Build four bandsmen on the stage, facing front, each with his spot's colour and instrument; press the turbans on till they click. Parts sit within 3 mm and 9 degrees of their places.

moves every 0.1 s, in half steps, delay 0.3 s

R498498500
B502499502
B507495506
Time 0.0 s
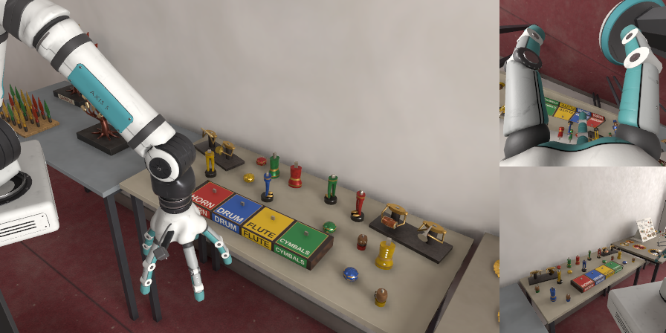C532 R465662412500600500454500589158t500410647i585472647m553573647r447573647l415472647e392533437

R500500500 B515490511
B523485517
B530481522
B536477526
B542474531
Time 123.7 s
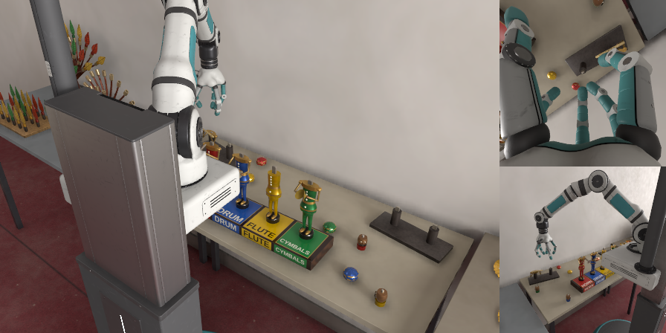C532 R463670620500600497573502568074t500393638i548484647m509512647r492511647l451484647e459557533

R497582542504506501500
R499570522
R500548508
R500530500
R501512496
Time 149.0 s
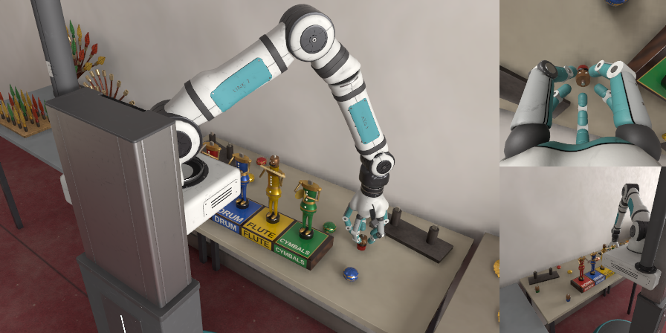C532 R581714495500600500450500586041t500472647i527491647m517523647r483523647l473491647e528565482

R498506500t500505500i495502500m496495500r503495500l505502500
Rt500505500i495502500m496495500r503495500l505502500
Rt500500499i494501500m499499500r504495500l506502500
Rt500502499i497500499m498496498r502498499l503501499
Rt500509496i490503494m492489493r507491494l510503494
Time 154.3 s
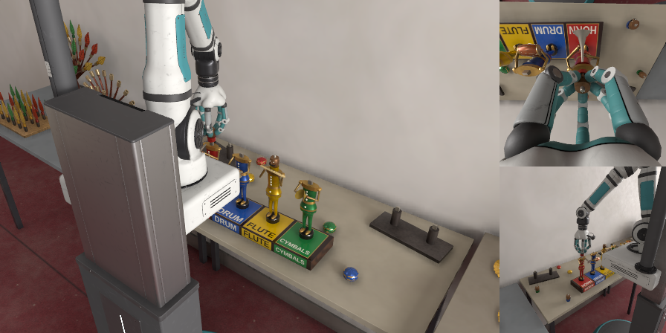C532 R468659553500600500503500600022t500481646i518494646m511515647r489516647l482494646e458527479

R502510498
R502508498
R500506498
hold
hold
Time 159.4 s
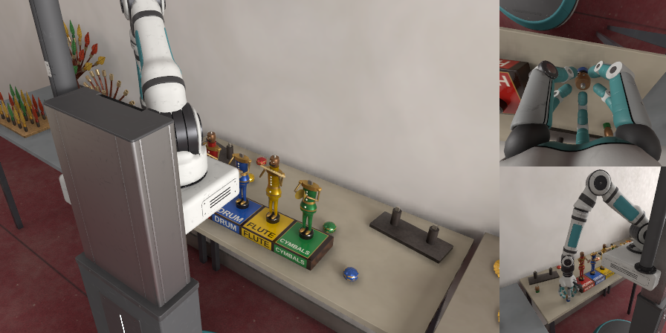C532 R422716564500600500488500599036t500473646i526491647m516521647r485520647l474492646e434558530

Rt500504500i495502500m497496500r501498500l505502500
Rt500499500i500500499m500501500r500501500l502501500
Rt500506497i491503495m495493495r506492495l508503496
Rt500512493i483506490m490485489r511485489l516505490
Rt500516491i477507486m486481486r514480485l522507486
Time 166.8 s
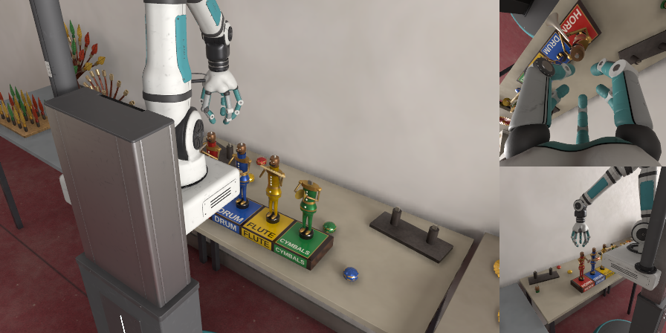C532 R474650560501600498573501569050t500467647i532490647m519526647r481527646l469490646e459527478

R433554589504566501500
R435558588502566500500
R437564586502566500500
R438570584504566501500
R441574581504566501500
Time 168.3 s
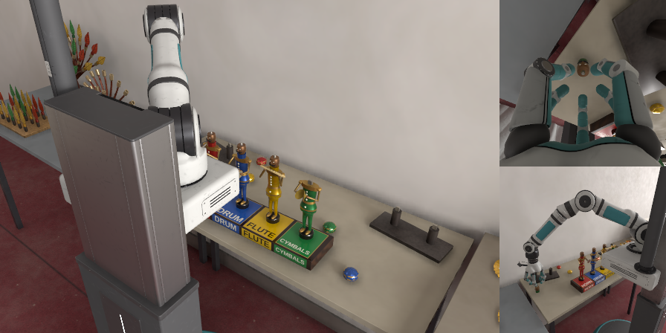C532 R429707622500600499563499422050t500467647i532490647m519526647r481527646l469490646e443577544

R500498498500500500500
hold
hold
R503504497500498500500t500502500i497500499m499499500r501499500l501501500
R503512497500494500500t500505500i494501499m497496500r502497500l504502500
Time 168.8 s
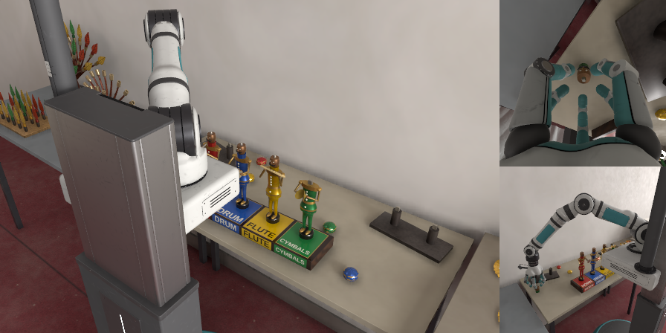C532 R429710622500600500562500422050t500467647i532490647m519526647r481527646l469490646e442580546

R503518497502492500500t500505500i495501500
R502520498502494500500t500505500i496502500m497496500r502497500l505501500
R502518498500496500500t500505500i496502500m497496500r502497500l505501500
R500514498t500505500i495502500m497496500r502497500l505501500
R500508498t500505500i495501500m497496500r503496500l505501500
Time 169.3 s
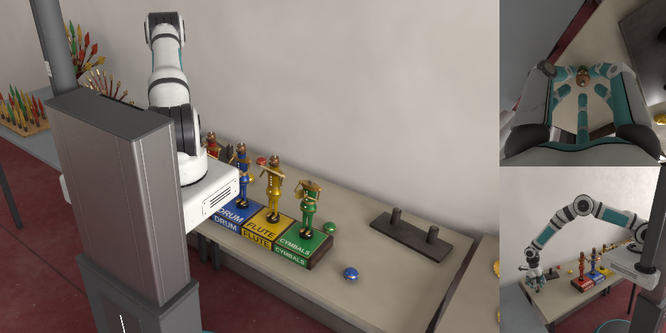C532 R429714622500600500566500424042t500472647i527491647m517523647r482524646l472491646e442582547

R501504496t500505500i495501500m497496500l505502500
Rt500505500i495501500m497496500r503496500l505502500
Rt500505500i495502500m497496500r503496500l505502500
Rt500500499i495502500m499499500r503496500l501500500
Rt500503498i496502498m497496497r502497498l505501498
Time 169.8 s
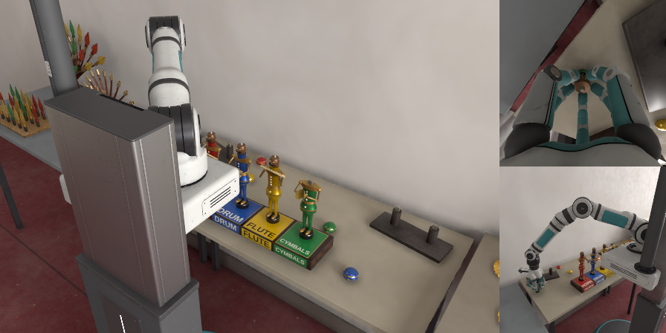C532 R429717622500600500567500425028t500479647i521493647m513517647r486520646l479493647e442585548

Rt500510495i488504493m491488492r507490493l513504493
R498500498t500515492i481506487m487482487r512484488l521507487
Rt500516491i478507486m486481486r513482487l523508486
R500496498
R500484498t500515492i479506487l521508487
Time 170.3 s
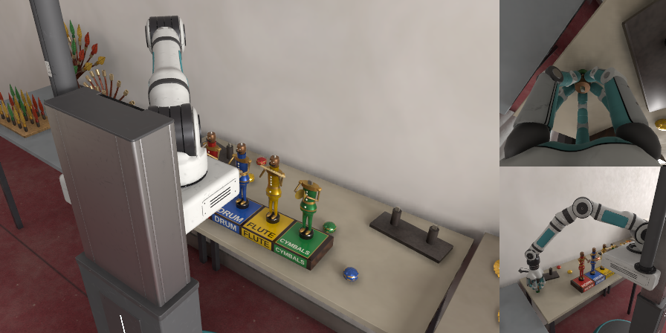C532 R429717622500600500566500425024t500482646i517494647m512516647r487517646l481494647e442585548

R501466496500498500500
R504438493
R511414488500496500500
R525404471500486500500
R542402452500474500500
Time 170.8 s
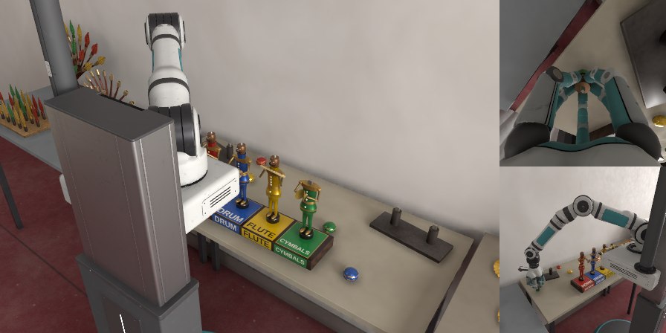C532 R429712621500600500567500426023t500482646i517495646m511516646r488517646l482494646e443582547

R555408437500462500500
R561418430500454500500
R566426425500450500500
R569432421498450498500
R572438420498450498500
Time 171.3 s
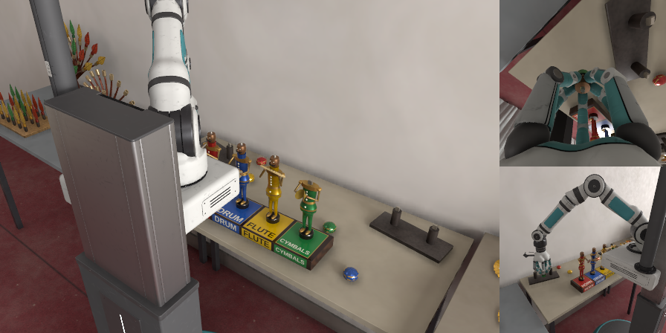C532 R440687610499600501583501444023t500482646i517495646m511516646r488517646l482494646e448560535

R572440418498450500500
R574444416498450500500
R575448414498450500500
R575450413498450500500
R577452413498448500500
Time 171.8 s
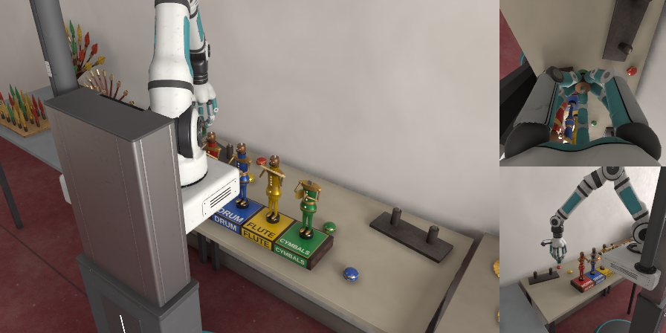C532 R459670589499600501599501488023t500482646i517495646m511516646r488517646l482494646e457540514

R577456413498448498500
R579460413498450498500
R580462411498450500500
R580464409498450500500i479505486l521509486
R580468409500450500500
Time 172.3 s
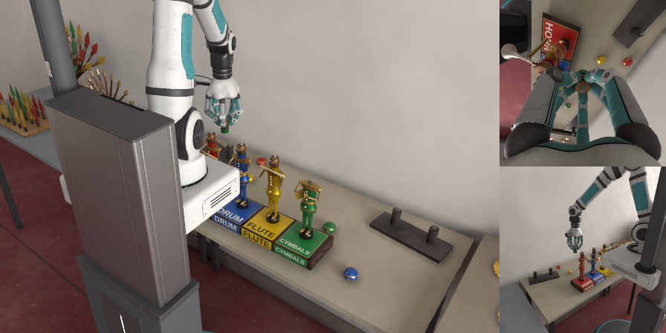C532 R480657565500600501593500536023t500482646i517495646m511516646r488517646l482494646e462530491

R580470409498450500500
R582472408498450498500
R584476408498448498500
R584482408498448498500
R582486408498450500500
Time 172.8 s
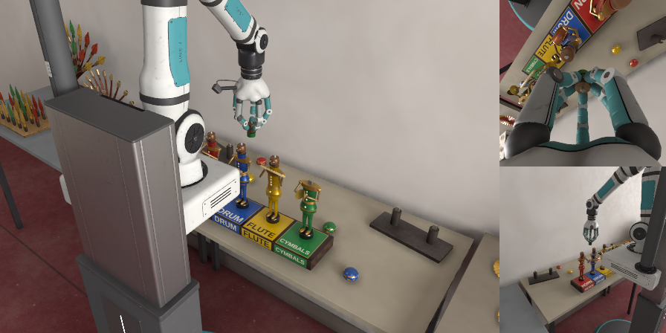C532 R502648541499600501567500575023t500483646i517495646m511516646r488517646l481494646e460526472

R583490406498450500500
R585496406498452498500
R582514410498458498500
R576532419498466498500
R562544436498478498500
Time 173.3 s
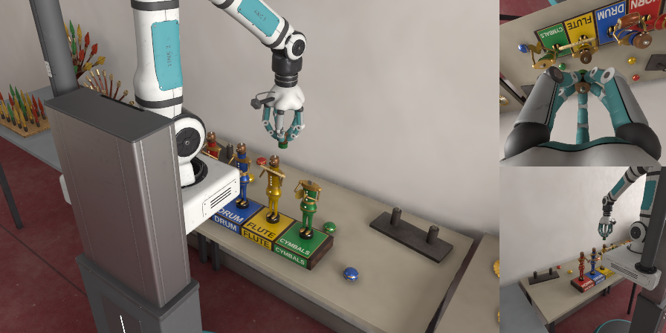C532 R524644516499600501524499597023t500483646i517495646m511516646r488517646l481494646e456526465

R544548452498490500500
R524542475
R508530492
R500514498498500498500
hold
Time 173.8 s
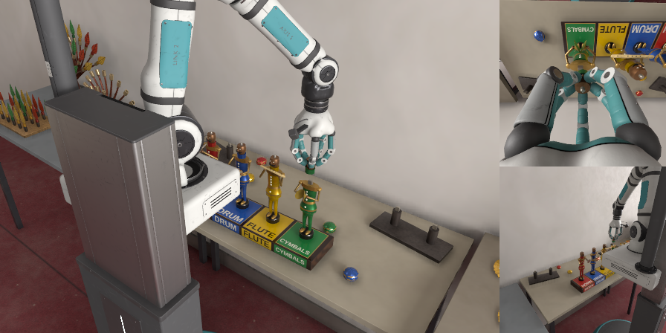C532 R540654499499600501502499600023t500483646i517495646m511516646r488517646l481494646e466526469

hold
R500502498500500498500
R498504500
R498508500
R500512500
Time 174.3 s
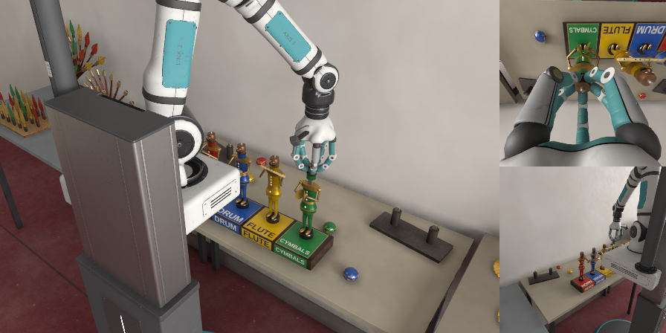C532 R540657498500600500502500600023t500483646i517495646m511516646r488517646l481494646e470527470

R500512498
R500512498
R500512498
R500510500
R500508500
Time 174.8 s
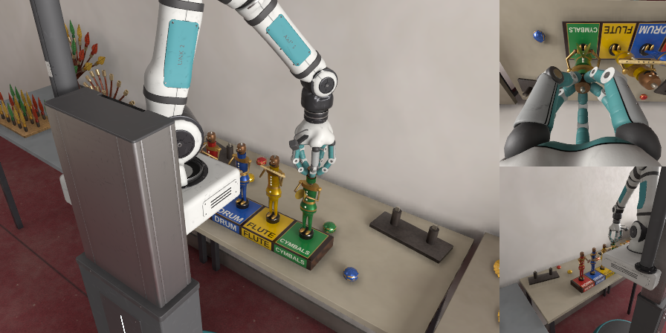C532 R540660498500600500502500600023t500483646i517495646m511516646r488517646l481494646e471527471

R498506498
hold
hold
hold
Rt500507497i489502494m493490494r507490494l511505494
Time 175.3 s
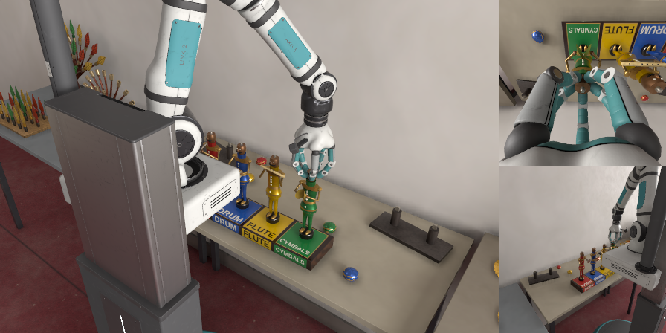C532 R540662498501600500502500600023t500483646i517495646m511516646r488517646l482494646e473528472

Rt500500501i499500500m500499500r500499500l501500500
Rt500499500i501500500m500501500r500501500l499500500
Rr500501500
Rt500500499m500500499r500500499l499500500
Rt500499499i500500499m500500499r499500499
Rt500495499i504498499m503503499r497503499l496499499
Rt500489500i510496500m505507500r494508500l491497499
Rt500487501i513496501m507510501r492510501l489496500
Rt500488501i513496501m507510501r493510501l489496501
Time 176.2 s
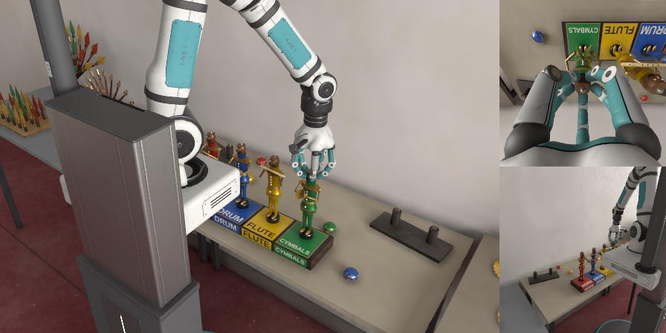C532 R540663498500600500502500600028t500480646i519494646m513518646r486519646l479494647e473528472

Rt500491501i510497501m506508501r494508501l491497501
Ri506498500m504505500r497504500l494498500
Rt500497500r499501500
hold
R500492500
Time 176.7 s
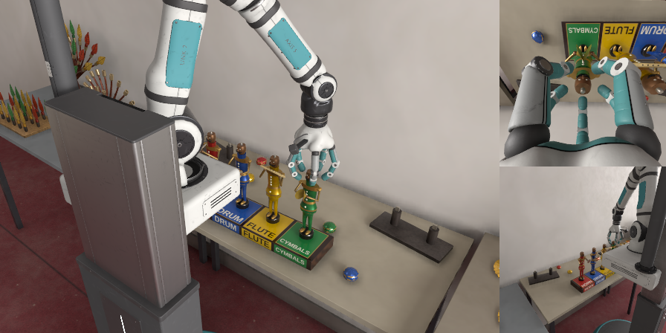C532 R540663498500600500502500600058t500464647i534489647m521529647r478531646l466489647e473528472

R500478500
R502460500500498500500
R504444501500494500500
R518446512500488500500
R540464530500480500500
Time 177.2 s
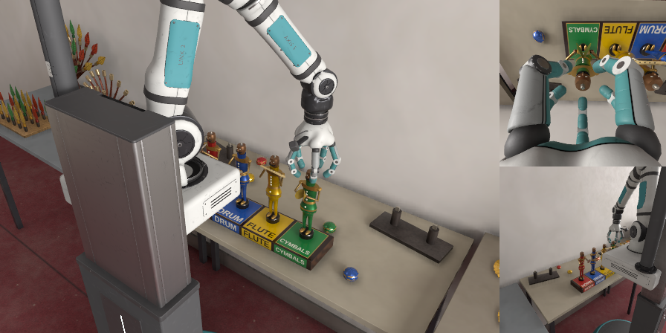C532 R540660499500600500502500600063t500461647i537488646m523532647r477532646l463488646e472527471

R561490549500468500500
R575514566500458500500
R575542566500454500500
R561572555500452500500
R541596534500450500500
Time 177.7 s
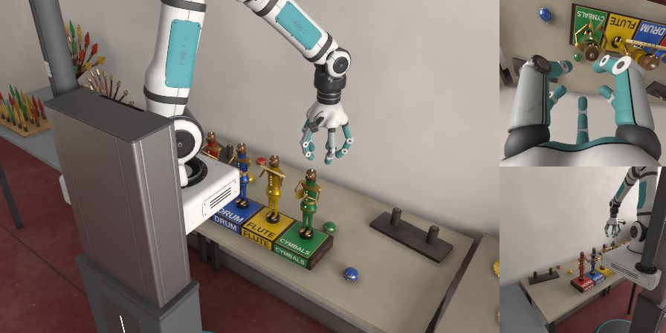C532 R550651507501600500481500598063t500461647i537488646m523532647r477532646l463488646e473528472

R521612517502450500500
R505620503502450498500
R499622494502450498500
R494620488500450498500
R491616488500452498500
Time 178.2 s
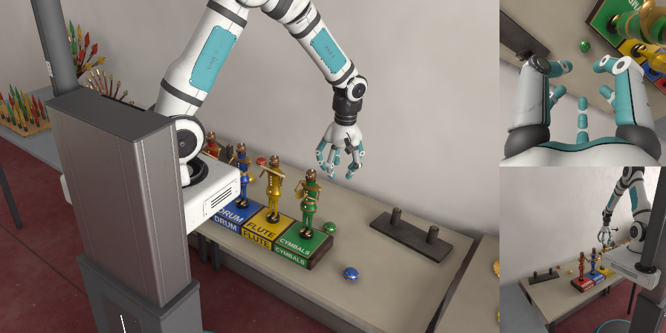C532 R563675518499600500439500579063t500461647i537488646m523532647r477532646l463488646e497538486

R487604487500460498500
R489586485500474498500
R492562488502486498500
R494542492502492500500
R497524495
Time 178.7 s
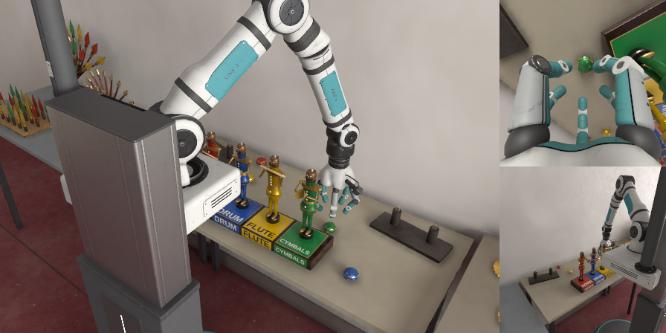C532 R561707516500600500411500546063t500461647i537488646m523532647r477532646l463488646e515554493

R498508498
R498500500
hold
hold
hold
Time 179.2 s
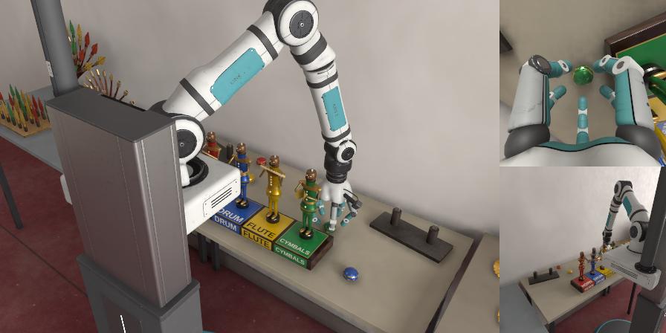C532 R561715514499600500409499542063t500461647i537488646m523532647r477532646l463488646e520561495

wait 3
R498506500t500504500i497501500m498497500r502497500l503501500
R498514498498502498500t500506500i496501500m497496500r503496500l504501500
R500518498i496501500m497496500l504501500
R498520498t500506500i496501500m497496500r503496500l504501500
R498520498t500505500i496502500m497496500r503496500l504501500
R500516500t500505500i496502500m497496500r503496500l504501500
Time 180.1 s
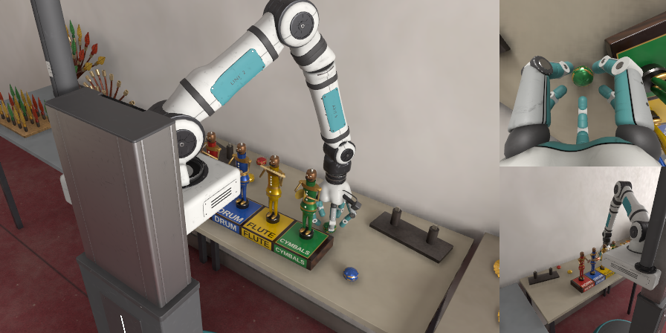C532 R560717514500600500409500542057t500464647i535489646m522530647r478530646l465489646e521562496

R498510500t500505500i496502500m497495500r503496500l504502500
R498504500t500505500i495501500m497495500r503496500l504502500
Rt500505500i495501500m496495500r503496500l504502500
Rt500501500i495501500m499499500r503496500l505501500
Ri495502500r500500499l505501500
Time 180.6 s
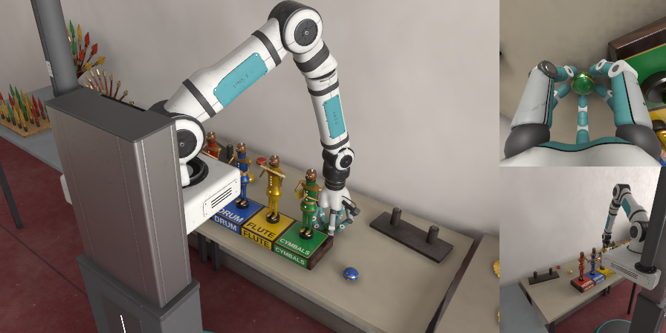C532 R561722515500600500410501543042t500472647i529491646m517524647r482524647l471490646e523566497

R498500498t500503499i499501499m497497498r501498499l501500499
Rt500513494i486505493m489485492r510487493l514505493
Rt500522488i474508483m482474482r518476483l526509483
Rt500527483i467511476m478468474r522470475l534511476
R500496500m478469475r521471477l533511478
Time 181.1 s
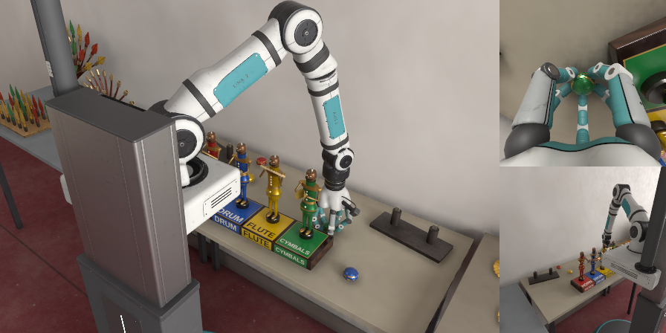C532 R561722514500600500410501543037t500475647i525492647m516522647r484522647l474492647e523566497

R498480500t500526485i468511478
R498460498l531511479
R498434498500502500500
R498410498
R498388500500504500500
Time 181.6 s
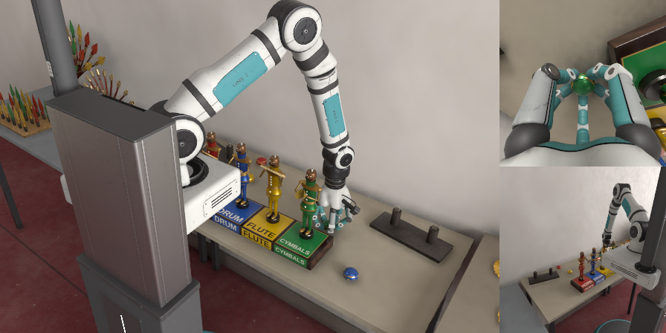C532 R561719515500600500410501543034t500477646i523492645m515521647r485521646l476492645e523565497

R497376497500504500500
R495370495500504500500
R493370494500506502500
R490372491500506502500
R483376486500504502500
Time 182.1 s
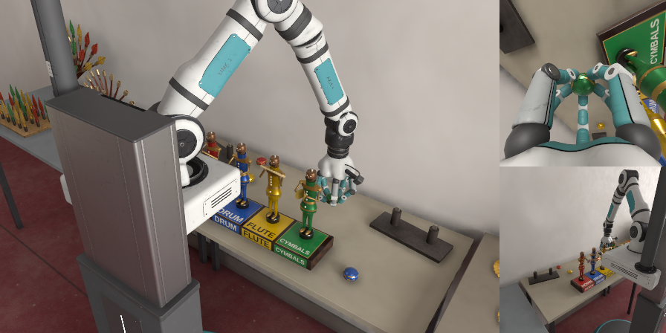C532 R560691514501600500411501545034t500477646i523492645m515521647r485521646l476493645e509547490

R470382477500504500500
R457394466500506500500
R441426454r520470477l531512479
R432460448500504502500
R441486454
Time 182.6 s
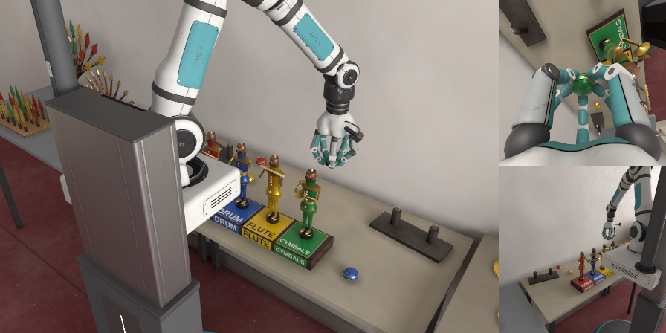C532 R555657510501600500413501550034t500477646i523492645m515521647r485521646l476493645e485531478

R459504466
R479518483
R495522495
R500514500
R502504500t500525485i469512479m479468475
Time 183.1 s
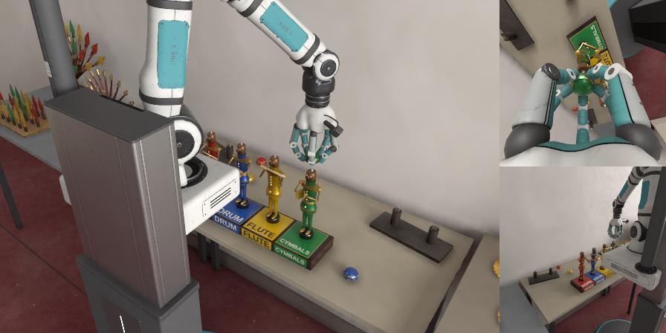C532 R540650499501600500415501552034t500477646i523492645m515521647r485521646l476493645e465526469

hold
hold
R501500496
R503502495
R503508497
R502512498
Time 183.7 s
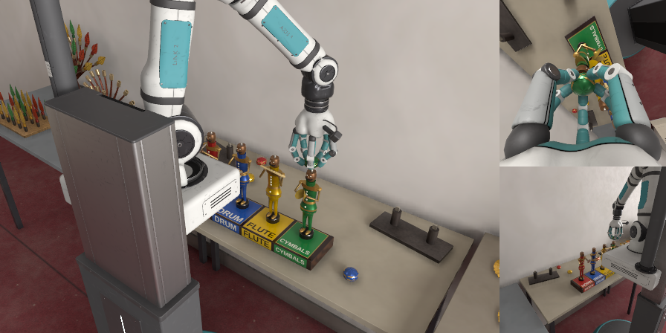C532 R540653499501600500414501552034t500477646i523493645m515521647r485521646l476493645e466526469

R500514498
R500514498
R500516500
R500516500
R498518498
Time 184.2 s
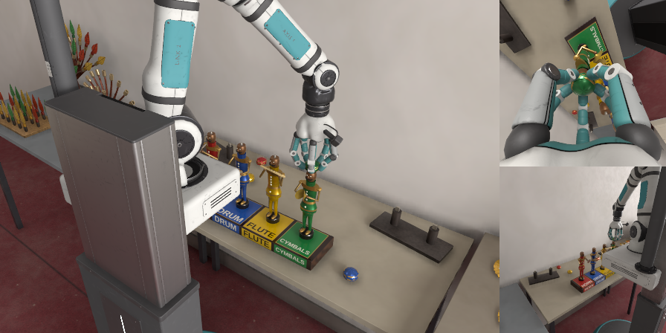C532 R541656498500600500414501552034t500477646i523493645m515521647r485521646l476493645e469527470

R498524498
R498528498500500502500i468510478m478470475r521471477l532510478
R498530498
R498530498
hold
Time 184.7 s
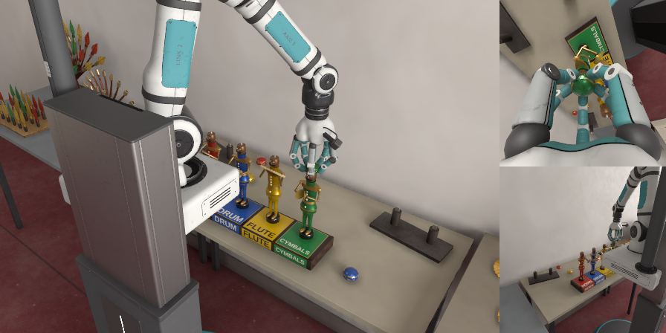C532 R541658498501600500414501552033t500477646i523493645m515521646r485521646l476493645e471527471

R498522498
R498512498
R498504500
R498496500
R500490498
R500486498
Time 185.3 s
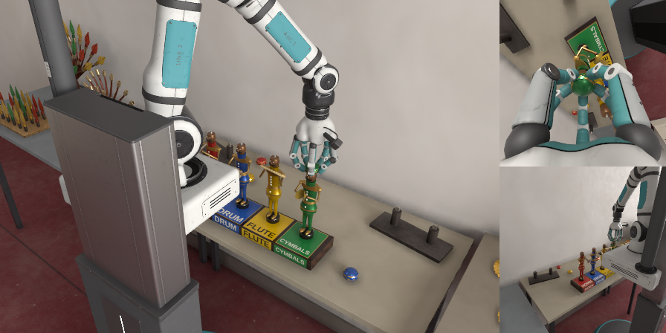C532 R541658498500600500414500552033t500477646i523492645m515521646r485521645l476492645e471527471

hold
hold
hold
hold
hold
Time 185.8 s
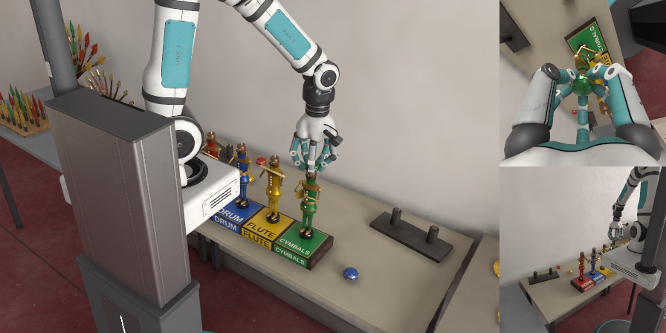C532 R540656498500600500414500552033t500477646i523492645m515521646r485521646l476492645e469527470

R500504498
R500510498
R500510498
R500506500
R498502500
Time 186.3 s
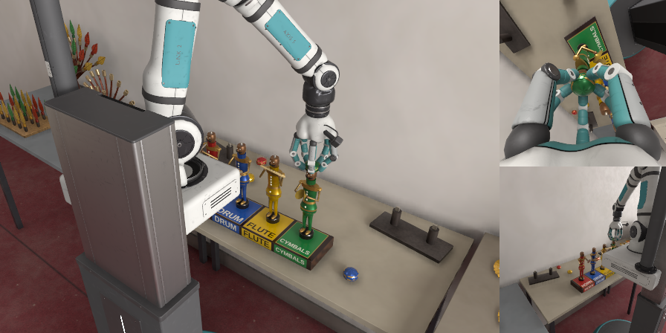C532 R541657498500600500414500552033t500477646i523492645m515521646r485521646l476492645e469527470

R498502498
hold
hold
Rt500520489i475509484m483476483r516477484l525508485
Rt500507497i491503496m494491496r506492496l509503496
Rt500499500i500500501m500500501r500500501l500500501
